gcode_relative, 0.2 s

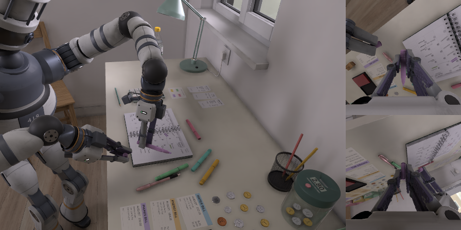R 476 28 114, 32 64 -70, -60 71 38, 11. L 485 117 110, -4 -20 -98, -27 95 -19, 13. Camera 847 -333 635, -41 70 -59, 85 53 4

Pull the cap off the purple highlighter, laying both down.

T1 G91 G1 X-19.1 Y5.0 Z-29.1 A-8.4 B-10.8 C3.4 S0.0
T2 G91 G1 X20.3 Y-1.4 Z-18.6 A5.2 B0.1 C17.1 S0.0
